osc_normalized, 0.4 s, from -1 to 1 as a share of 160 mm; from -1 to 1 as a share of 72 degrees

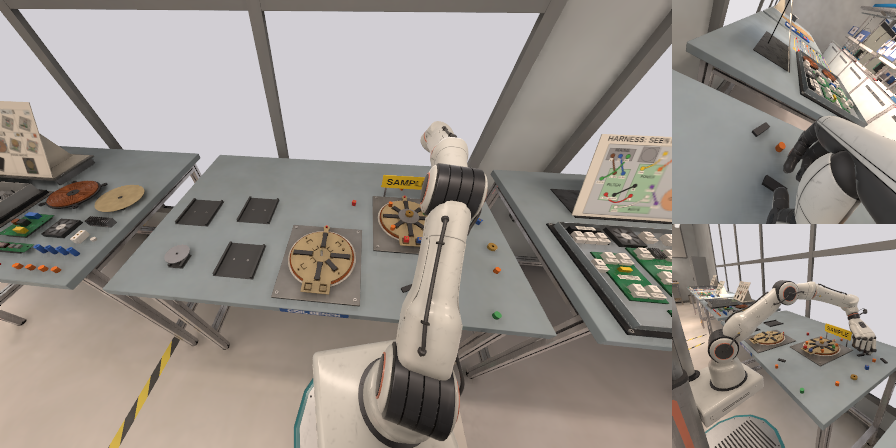R 643 -418 21, 0 0 -100, -51 -86 0, 12, tips 24 43 154, 25 91 156, 9 62 105, -14 57 94, -30 55 85. Base. Head -8 47. Camera 21 144 631, 68 -9 -73, -14 -99 0

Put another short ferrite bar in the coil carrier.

[-0.002, -0.003, -0.119, 0.001, 0.002, -0.001, 0.82, 0.000, 0.000, 0.000, 0.000, 0.000, 0.000, 0.000, 0.000, 0.000, 0.000, 0.000, 0.000, 0.000, 0.000, 0.000, 0.000, 0.000, 0.000, 0.000, 0.000]
